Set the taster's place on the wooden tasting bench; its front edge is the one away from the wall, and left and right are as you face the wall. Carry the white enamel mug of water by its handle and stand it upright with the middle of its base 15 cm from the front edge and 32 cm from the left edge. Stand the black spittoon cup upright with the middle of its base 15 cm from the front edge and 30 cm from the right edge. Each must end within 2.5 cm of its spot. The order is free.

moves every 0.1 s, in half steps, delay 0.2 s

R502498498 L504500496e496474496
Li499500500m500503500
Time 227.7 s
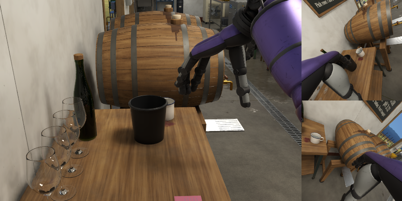C522 R630592591500600500429500570168t526482716i537682718m507683719r478684713l451681680e740530653 L549590478500600500573500432168t526519716i537318718m507317719r478316713l451319680e595583355

R502498498 Li497500500m500534497r500518502l500504502
Li493500499m501577474r501572489l503539511
Li492500499m503594433r503603448l510593492
Li493500499m503567425r504587407l513606444
Lm503528447r503539419l509567421
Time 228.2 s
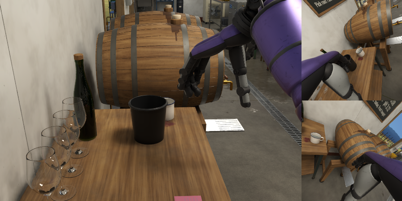C522 R630592591500600500429500570168t526482716i537682718m507683719r478684713l451681680e740530653 L549590479501600499573499431144t526519716i532318718m508377704r478367710l453345689e595583355

Lr502507458l502518438
Lm501502489l500499476
Lm500500492r500500497l500497492
Ll501499495
Lt500498501i500505502
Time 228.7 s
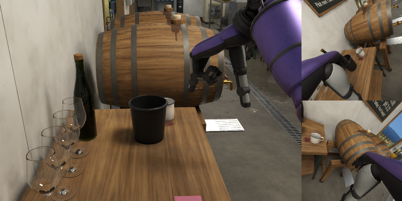C522 R630592591500600500429500570168t526482716i537682718m507683719r478684713l451681680e740530653 L549590479500600500573499431121t526519716i526318717m511425633r483430618l462433609e595583355

L502500504t500490501i500517502
L499502514500500502500t500487502i500518502e492438495
L497502514498498502500t500487501e485452507
L495502510i500510500e482482519
L493502508502496502500i500511500e482492521
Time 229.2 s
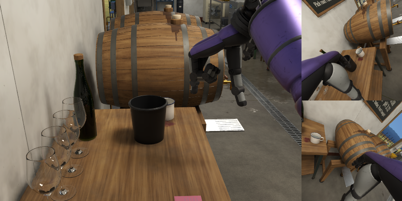C522 R630592591500600500429500570168t526482716i537682718m507683719r478684713l451681680e740530653 L549590482500600498573498431102t527509717i526336720m511424630r482430616l463432605e594579355

L495504508i500511500e484496519
L497498514t500497498i500510500e480508529
L497498518504498502500t500490500i500511500e470532548
L495500518t500488500i500504500
L492502525502496504500t500489500i500504500
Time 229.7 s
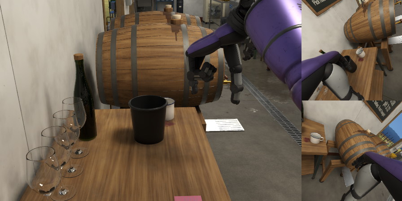C522 R630592591500600500429500570168t526482716i537682718m507683719r478684713l451681680e740530653 L547591486500600497574498433086t527501718i527351720m511424630r482430616l463432605e592572356

L489506537498494504500t500489500i500502500
L486506549496492506500t500489500
L483506559496492506500t499500500
L478506573494488506500t500490500i501513499m500500497r500499497l501499497
L473508586491486507500t500497500i500501500m500499500r500499500l501500499
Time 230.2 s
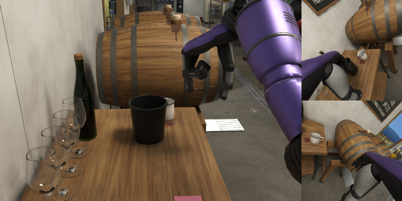C522 R630592591500600500429500570168t526482716i537682718m507683719r478684713l451681680e740530653 L543592497498600495578499438065t527483718i527358720m511424630r482430616l463432605e583582372

L472510596489484509500m500500501
L472510598489482511500t500499500i499493500r500500502
L472508598489482513500t500499500
L472508598491484513500
L470510598491484513500e492490630
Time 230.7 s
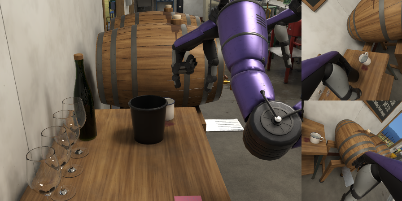C522 R630592591500600500429500570168t526482716i537682718m507683719r478684713l451681680e740530653 L534595520496599485587496452061t526479718i526359719m511424630r482430616l463432604e571588409

L468512596491482513500e495470616
L470512596493484513500e499466610
L473514592495484514500e508476609
L471520588497484514500e516490608
L471528584497486514500e522496604
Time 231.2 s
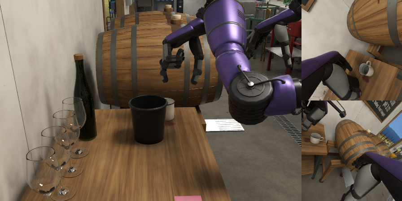C522 R630592591500600500429500570168t526482716i537682718m507683719r478684713l451681680e740530653 L525598547494596471595497468061t526478718i526358719m511424630r482430616l463432604e569580444

L474542578499490514500
L476550574501492514500
L482558553
L490558531
L497548510
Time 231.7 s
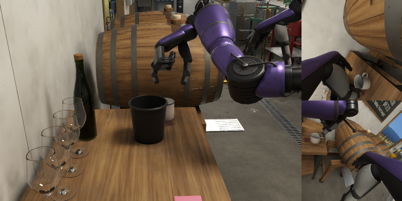C522 R630592591500600500429500570168t526481716i537682718m507683719r478684713l451681680e740529653 L517608570494593463598499481060t527478718i526358719m511424630r482430616l463432604e574576473

L500532500
L502516496
L502504498
hold
hold
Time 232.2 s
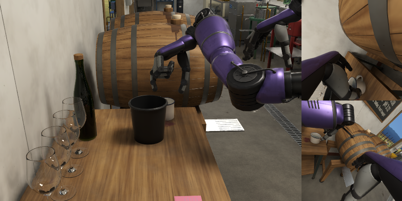C522 R630592591500600500429500570168t526482716i537682718m507683719r478684713l451681680e740530653 L515617572490593465598503480060t526478718i526358719m511424630r482430616l463432604e576582473

R502498498
hold
hold
L504496496
hold
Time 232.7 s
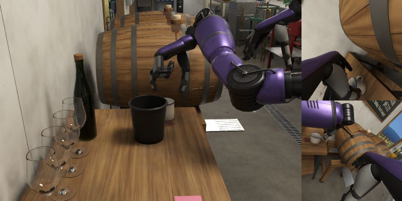C522 R630592591500600500429500570168t526482716i537682718m507683719r478684713l451681680e740530653 L515617572490593466598503480060t526478718i526358719m511424630r482430616l463432604e576583473

hold
hold
L500508496t500496500i500504500
L501518492t500497500
L499530486500498502500t500489499i501510499m500500498r500500498l500499499e504514506
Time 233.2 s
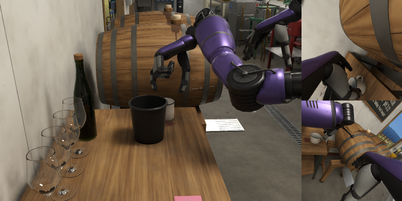C522 R630592591500600500429500570168t526482716i537682718m507683719r478684713l451681680e740530653 L515617572490593466598503480060t526478718i526358719m511424630r482430616l463432604e576583473

L497538482t500498500i500503500m500499500r500500499l500499500
L496540480500498500500t500496500i500505500m500500501r500500501l500500501
L495538482t500497500m500500501r500500501
L497530484i500503500
L501522488t500490499i501510499m500500498r500500498l501500498
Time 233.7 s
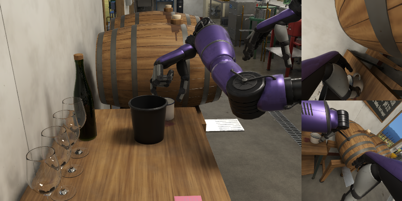C522 R630592591500600500429500570168t526482716i537682718m507683719r478684713l451681680e740530653 L514627568489593466598504481049t527471718i526366719m511424630r483430616l462432604e575587468

L500508494t501476496i502525496m500501494r500500495l501499495
Lt500495500i500504500m500500499r500500499l501500499
Lt500508501i499491501m500500502r500500502l500500502
L504498498t499516502i498483502
Lt499509501i499492501
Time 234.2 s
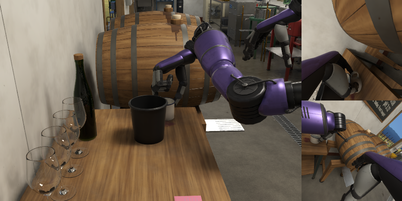C522 R630592591500600500429500570168t526482716i537682718m507683719r478684713l451681680e740530653 L514631566489593466598504481026t527455716i528380718m511424627r483430613l463432602e575590465

Lt500502500i500499500
Lt511481501i506512501
Lt509478500i506508502
Lt508470497i506508502
Lt504467493i505508501
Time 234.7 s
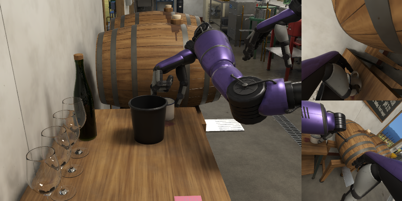C522 R630592591500600500429500570168t526482716i537682718m507683719r478684713l451681680e740530653 L514631566489593465598504481033t532458718i530374720m511424629r483430616l462432604e575590466

Lt504469492i505509501
Lt504471491i504509501
Lt503471488i502509500
Lt502476490i500510499
Lt501479491i499511499
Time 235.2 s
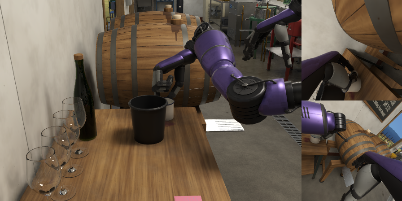C522 R630592591500600500429500570168t526481716i537682718m507683719r478684713l451681680e740530653 L514631566490593465598504481000t540412709i538386723m511424629r483430616l462432604e575590466

Lt501480491i499510499
Lt501480489i499513498
Lt501483491i499516497
Lt500487493
L502498500498500500500t500490495
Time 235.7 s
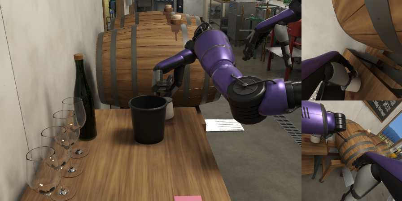C522 R630592591500600500429500570168t526482716i537682718m507683719r478684713l451681680e740530653 L514631566489593466598504481000t540402707i538382724m511424629r483430616l462432604e575590466

L504496500492500505500
L506494502487500513500
L508488505485500515500
L506482504485500513500
L504478502489500511500
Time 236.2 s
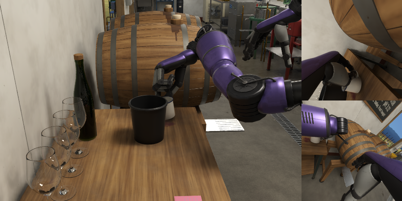C522 R630592591500600500429500570168t526482716i537682718m507683719r478684713l451681680e740530653 L514631566484590459598509481000t540404708i538385724m511424629r483430616l462432604e575590468

L506480500491500507500t500499497
L504486498t500501497
Lt500502498
Lt501497497i500510498
Lt501492497i500510498
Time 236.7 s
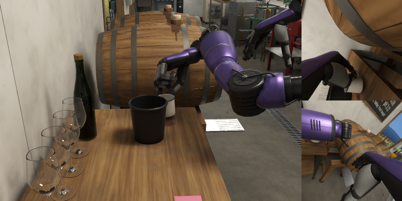C522 R630592591500600500429500570168t526482716i537682718m507683719r478684713l451681680e740530653 L514627567478585452597514480000t542409708i538390723m511424629r483430616l462432604e576587473

L504492498t501490497
L509484493
L515478483500502502500e500494500
L527476464500504502500t501491496e493498481
L538480447498504500500t502492496i499512497e487492463
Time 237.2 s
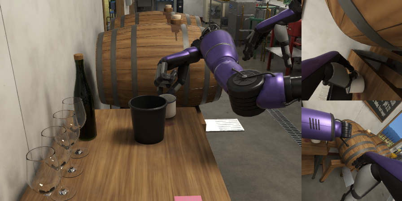C522 R630592591500600500429500570168t526482716i537682718m507683719r478684713l451681680e740530653 L515626566477585453597514480000t545409708i539391723m511424629r483430616l462432604e576587473

L547488435498504500500e476456444
L552494430498504500500e473426438
L554494424496504498500t498492497e479426440
L554496422494504494500t496492497e484440443
L546496419495504492500e490458447
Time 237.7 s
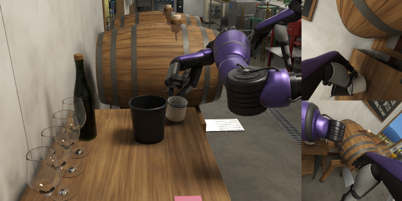C522 R630592591501600500429500570168t526482716i537682718m507683719r478684713l451681680e740530653 L526623550469584456594520473000t548410708i539392723m511424629r483430616l462432604e569578453

L539498417494502494500e494478445
L531496414494502496500e497488440
L523498412494504496500e499496432
L513498409494504496500e504502428
L507498408496504496500e508500422
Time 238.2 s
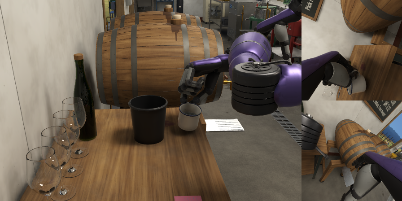C522 R630592591500600500429500570168t526482716i537682718m507683719r478684713l451681680e740530653 L537623528464583458591522465000t547410709i539392723m511424629r483430616l462432604e566567429

L503496408496504498500e512498421
L503498406496504500500e516500421
L503498408496504500500e519498415
L503500408496506500500e525494412
L499496408496504500500
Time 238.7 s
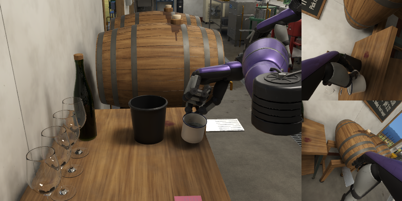C522 R630592591500600500429500570168t526481716i537682718m507683719r478684713l451681680e740530653 L538623504460583461588522458000t547410709i539392723m511424629r483430616l462432604e570566400

L491494409498504500500
L481496412498504500500
L468500415498502500500
L454500424
L445498432
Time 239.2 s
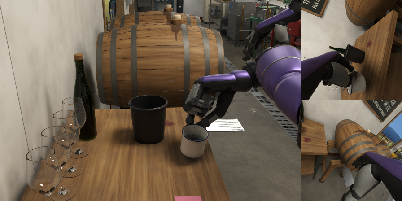C522 R630592591500600500429500570168t526482716i537682718m507683719r478684713l451681680e740530653 L534623480457582462585523452000t547410709i539392723m511424629r483430616l462432604e582564370

L444506442
L452518450
L468528467
L483528483
L496522494
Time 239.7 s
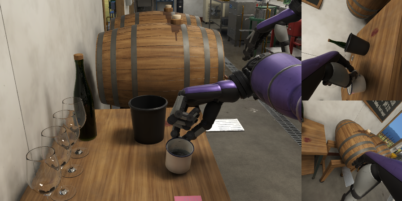C522 R630592591500600500429500570168t526482716i537682718m507683719r478684713l451681680e740530653 L520627463458582461585521453000t547410709i539392723m511424629r483430616l462432604e595562352

L500516498t499492496
L502508498t497491497i499511498
Lt495491497i499512497
Lt493490497
Lt493490496
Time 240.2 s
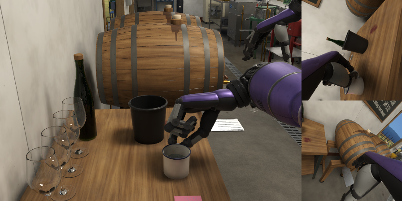C522 R630592591500600500429500570168t526482716i537682718m507683719r478684713l451681680e740530653 L519631462457582462585522452000t545410709i538392723m511424629r483430616l462432604e596562350

L502500498t493490496i499513497
Lt493530509i500490501
Lt496524506i499492500
Lt498525506
Lt501525503i500491500
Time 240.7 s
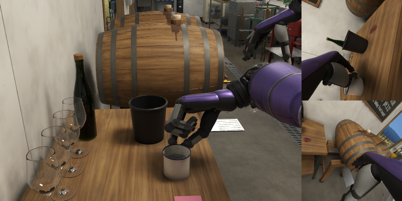C522 R630592591500600500429500570168t526482716i537682718m507683719r478684713l451681680e740530653 L519632462457582462585523452000t540420714i538390723m511424629r483430616l462432604e596562350

Lt499525502i500492499
Lt497525501i500492499
Lt498509500i500492499
Lt499499500i500493499
Lt500495500
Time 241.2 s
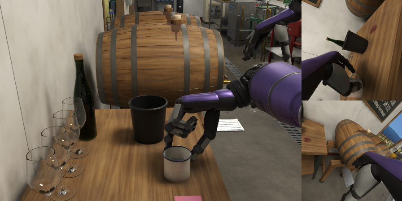C522 R630592591500600500429500570168t526482716i537682718m507683719r478684713l451681680e740530653 L519632462457582462585522452033t538460718i537377722m511424629r483430616l462432604e596562350

Lt500496500i500498499
Li500501498
Li499501498
hold
hold
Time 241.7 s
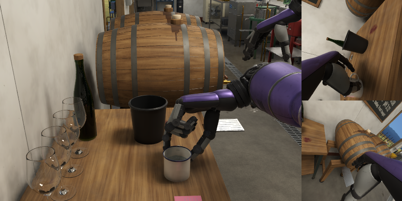C522 R630592591500600500429500570168t526481716i537682718m507683719r478684713l451681680e740530653 L519632462457582462585522452031t538455718i537372720m511424629r483430616l462432604e596562350

hold
hold
hold
hold
hold
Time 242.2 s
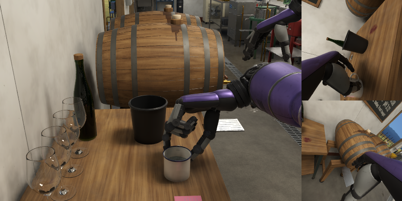C522 R630592591500600500429500570168t526482716i537682718m507683719r478684713l451681680e740530653 L519632462457582462585522452031t538455718i537372719m511424629r483430616l462432604e596562350

hold
hold
L502486502
L503470508
L505448516502500498500
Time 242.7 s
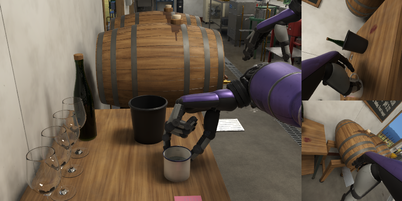C522 R630592591500600500429500570168t526482716i537682718m507683719r478684713l451681680e740530653 L519631462457582462585522452031t538455718i537372719m511424629r483430616l462432604e596562350

L504430520504500496500
L500412522509502489500
L492402521513502483500
L482400527518502479500
L473408536520504477500e467484540
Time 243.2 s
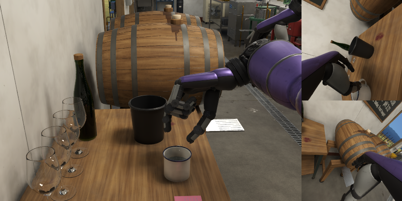C522 R630592591500600500429500570168t526482716i537682718m507683719r478684713l451681680e740530653 L519614468462586466586520452031t538455718i537372719m511424629r483430616l462432604e595561352

Re500512504 L462432553522504478500e460484555
L450456570524502478500e448490570
L446482578522502480500e446498578
L444494580521502482500e450500578
L446502580521502486500e454500579
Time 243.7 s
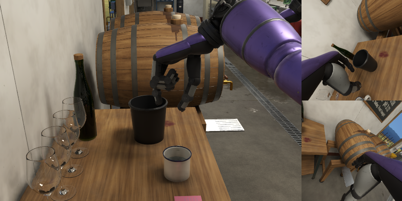C522 R630592591500600500429500570168t526481716i537682718m507683719r478684713l451681680e740530653 L511597484485598484587506452031t538455718i536372719m511424629r483430616l462432604e588557360

L450504580521500490500e458502581
L454508575516500497500e462504577
L459510567510500503500
L472506548
L484504531
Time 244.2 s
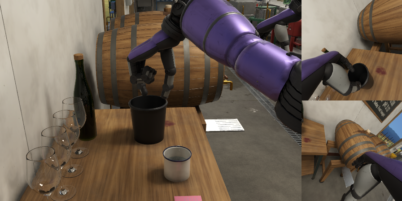C522 R630592591500600500429500570168t526482716i537682718m507683719r478684713l451681680e740530653 L498598507503600498586497450031t538455718i536372719m511424629r483430616l462432604e577555380

L493502511
L500502500504498506500
hold
hold
hold
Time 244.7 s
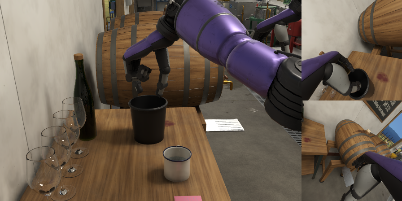C522 R630592591500600500429500570168t526481716i537682718m507683719r478684713l451681680e740530653 L494598514500600500587500450031t538455718i536372719m511424629r483430616l462432604e575556387

hold
Lt499502500i500497501m500500501
Lt497515503i501484504m499499520
L502498498t493537503i503468503m498484554
Lt492548500i504455498m498436581
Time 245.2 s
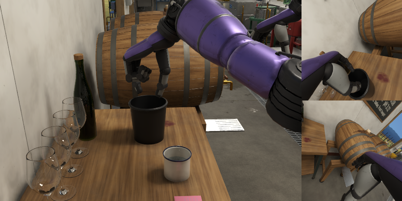C522 R630592591500600500429500570168t526482716i537682718m507683719r478684713l451681680e740530653 L494599513500600500587501450033t537456718i537370720m511424630r483430616l462432604e575556386

Lt492546495i503468497m501399565
Lt495530494m502412531
L502498498i501493498m502458503
Lt499505499m501486500
hold
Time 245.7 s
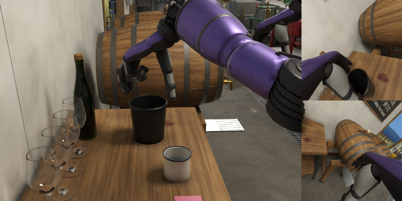C522 R630592591500600500429500570168t526481716i537682718m507683719r478684713l451681680e740530653 L494599513500600500587500450167t527516717i541322720m510324719r483430616l462432604e575556386

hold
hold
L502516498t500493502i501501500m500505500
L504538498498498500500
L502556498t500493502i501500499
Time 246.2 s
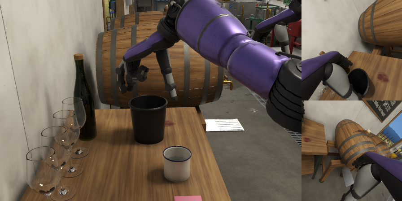C522 R630592591500600500429500570168t526482716i537682718m507683719r478684713l451681680e740530653 L494599513500600500587501450168t526519716i541323720m511317720r483430616l462432604e575556386

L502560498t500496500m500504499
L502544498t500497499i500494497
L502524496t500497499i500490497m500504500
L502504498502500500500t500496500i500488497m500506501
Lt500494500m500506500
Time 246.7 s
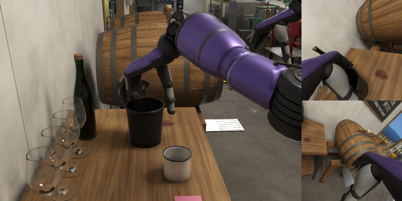C522 R630592591500600500429500570168t526482716i537682718m507683719r478684713l451681680e740530653 L494613513500600499587500451154t526509718i541332722m511325719r483430616l462432604e575560384

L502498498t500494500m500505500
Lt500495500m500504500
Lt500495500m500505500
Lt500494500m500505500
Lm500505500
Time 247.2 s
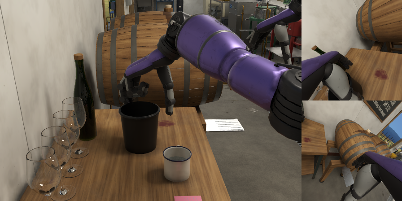C522 R630592591500600500429500570168t526482716i537682718m507683719r478684713l451681680e740530653 L494613513500600500587500451148t527501718i541322720m511332719r483430616l462432604e576560384

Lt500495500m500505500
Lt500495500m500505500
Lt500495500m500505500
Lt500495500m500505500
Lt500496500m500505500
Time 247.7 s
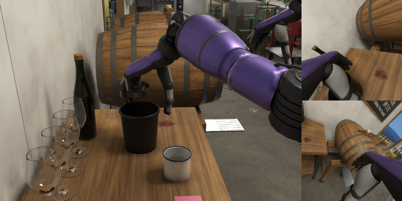C522 R630592591500600500429500570168t526482716i537682718m507683719r478684713l451681680e740530653 L494613513500600500587500451135t527493718i541322720m511340719r483430616l462432604e576560384

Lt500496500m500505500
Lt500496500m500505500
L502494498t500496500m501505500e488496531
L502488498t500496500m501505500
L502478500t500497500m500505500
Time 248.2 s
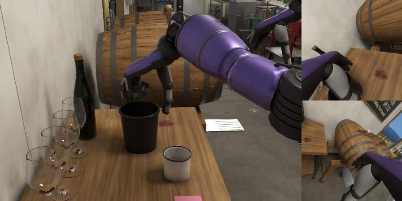C522 R630592591500600500429500570168t526482716i537682718m507683719r478684713l451681680e740530653 L494613513500600500587500451125t527487718i541322720m511348719r483430616l462432604e576560384

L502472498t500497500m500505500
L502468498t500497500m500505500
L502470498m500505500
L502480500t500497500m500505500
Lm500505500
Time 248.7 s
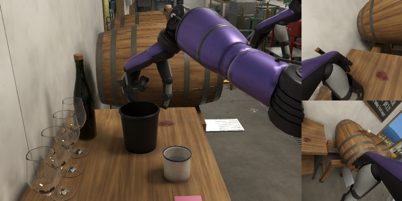C522 R630592591500600500429500570168t526482716i537682718m507683719r478684713l451681680e740530653 L494607513500600500587500451117t527482718i541322720m511356719r483430616l462432604e575558384

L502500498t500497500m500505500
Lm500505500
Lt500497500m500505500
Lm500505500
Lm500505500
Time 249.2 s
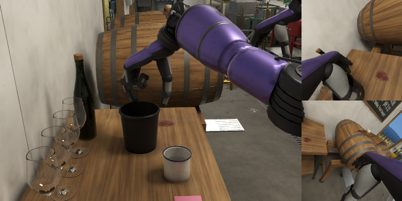C522 R630592591500600500429500570168t526482716i537682718m507683719r478684713l451681680e740530653 L494606513500600500587500451109t527479718i541322720m511364719r483430616l462432604e575558385

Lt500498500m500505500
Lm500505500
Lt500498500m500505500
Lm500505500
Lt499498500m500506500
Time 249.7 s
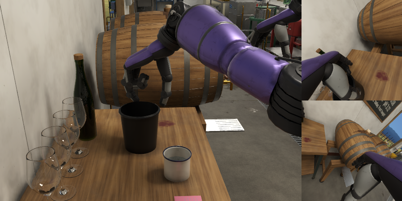C522 R630592591500600500429500570168t526482716i537682718m507683719r478684713l451681680e740530653 L494606513500600500587500451103t527476717i541322720m511371720r483430616l462432604e575558385

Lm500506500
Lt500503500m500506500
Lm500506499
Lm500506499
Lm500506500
